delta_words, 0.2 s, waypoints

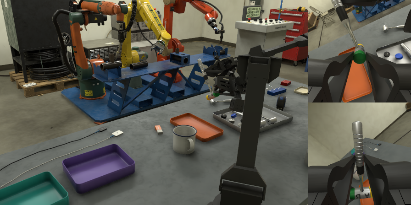R 223 355 1176, -87 9 -48, -34 59 73, 15. L 265 419 1098, -40 60 70, 92 31 26, 23. Camera 582, 0 39 92, 100 -1 0

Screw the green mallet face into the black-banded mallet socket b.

R near 1 tipaway 0 close 10 L right 1 tipaway 0 open 23
